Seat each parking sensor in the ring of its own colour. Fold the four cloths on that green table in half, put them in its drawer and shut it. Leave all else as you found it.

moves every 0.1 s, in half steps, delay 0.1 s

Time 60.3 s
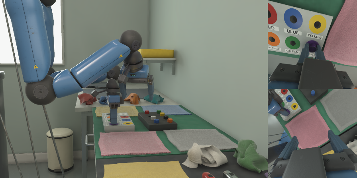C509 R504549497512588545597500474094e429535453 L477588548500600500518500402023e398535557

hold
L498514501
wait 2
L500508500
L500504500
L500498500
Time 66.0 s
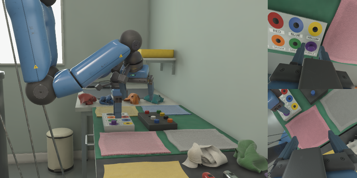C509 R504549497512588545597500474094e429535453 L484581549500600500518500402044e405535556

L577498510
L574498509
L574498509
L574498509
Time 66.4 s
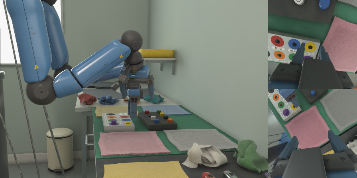C509 R504549497512588545597500474094e429535453 L501581551500600500518500402044e422533556

L574496509
L577498510
L577498510
L569498509
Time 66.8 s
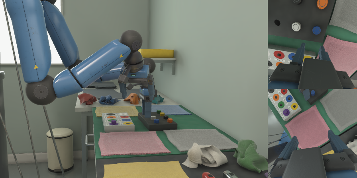C509 R504549497512588545597500474094e429535453 L517581553500600500518500402044e438527556

L541496505
L514498502
hold
hold
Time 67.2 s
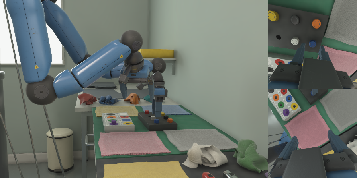C509 R504549497512588545597500474094e429535453 L527581554500600500518500402044e447522556

hold
hold
L500510500
L499520498
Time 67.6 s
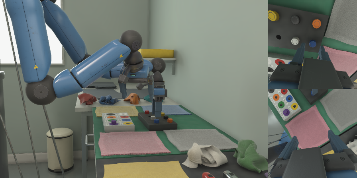C509 R504549497512588545597500474094e429535453 L527581554500600500518500402044e447522556

L499524498
L500524500500500500496
L500522500
L500518500
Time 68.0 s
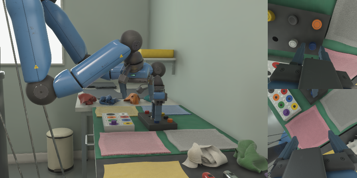C509 R504549497512588545597500474094e429535453 L527586554500600500518500402044e447522556

hold
L500502500
L498500501500500500460
hold
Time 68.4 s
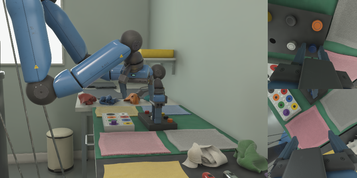C509 R504549497512588545597500474094e429535453 L527588554500600500518500402040e447522556

hold
L500498500
hold
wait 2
L500486500
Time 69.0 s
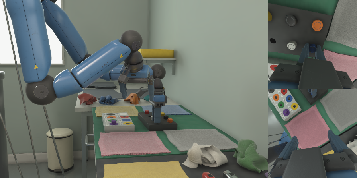C509 R504549497512588545597500474094e429535453 L527588554500600500518500402023e447522556

L500472500
L500468500
L497468500
L496464501
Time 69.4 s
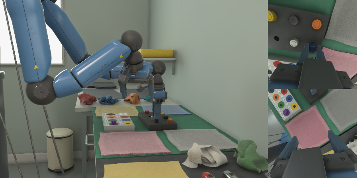C509 R504549497512588545597500474094e429535453 L527583554500600500518500402023e447522556

L490462503
L476470508
L460482513
L442494519
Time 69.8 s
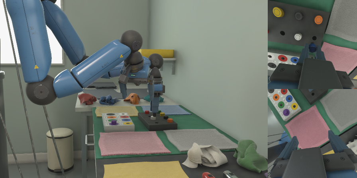C509 R504549497512588545597500474094e429535453 L523576555500600500518500402023e444524556

L427500522
L422502523
L424502525
L424502525
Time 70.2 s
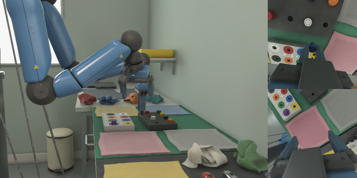C509 R504549497512588545597500474094e429535453 L507576560500600500518500402023e431530558

L425502523
L437506519
L452510513
L475508506
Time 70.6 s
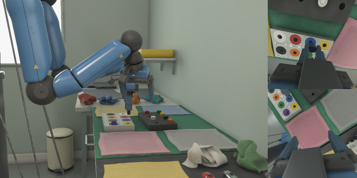C509 R504549497512588545597500474094e429535453 L493577565500600500518500402023e416534558

hold
hold
L501510502
L500518500
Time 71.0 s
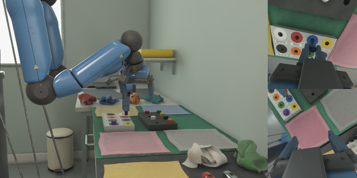C509 R504549497512588545597500474094e429535453 L491578565500600500518500402023e413534558

L498520501
L498518501
L500516500
L500512500
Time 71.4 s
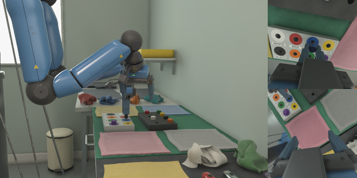C509 R504549497512588545597500474094e429535453 L491582566500600500518500402023e412534558

L500510500
L500510500
L499512498
L500514500
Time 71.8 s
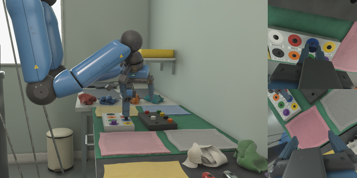C509 R504549497512588545597500474094e429535453 L491585566500600500518500402023e412534558

L500516500
L500514500
L500512500
L500508500
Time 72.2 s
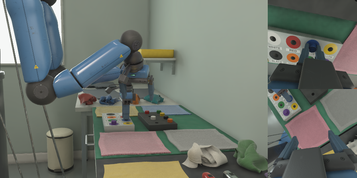C509 R504549497512588545597500474094e429535453 L491588565500600500518500402023e411534558

L500506500
L500508500
hold
hold
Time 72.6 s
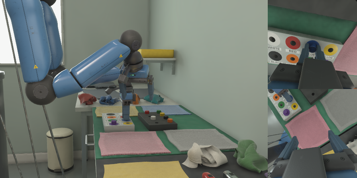C509 R504549497512588545597500474094e429535453 L491588565500600500518500402023e411534558

hold
L500504500
L500500500500500500521
hold
hold
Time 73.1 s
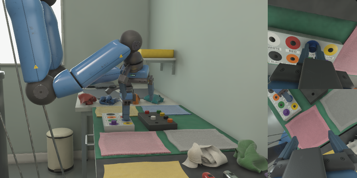C509 R504549497512588545597500474094e429535453 L491588565500600500518500402023e411535558

hold
hold
hold
L500496500
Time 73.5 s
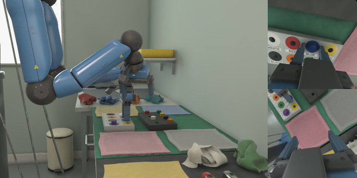C509 R504549497512588545597500474094e429535453 L491589565500600500518500402044e411535558

L500484500
L500474500
L500468500
L499470498
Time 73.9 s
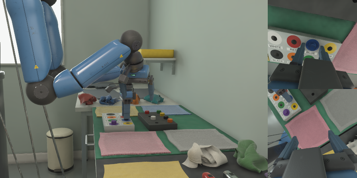C509 R504549497512588545597500474094e429535453 L491585565500600500518500402044e412534558

L500482500
L500494500
hold
hold
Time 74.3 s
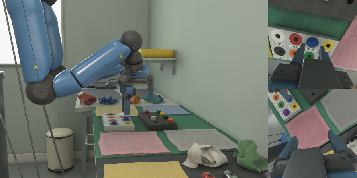C509 R504549497512588545597500474094e429535453 L491581565500600500518500402044e412534558

L528500504
L558498507
L570498507
L572498506
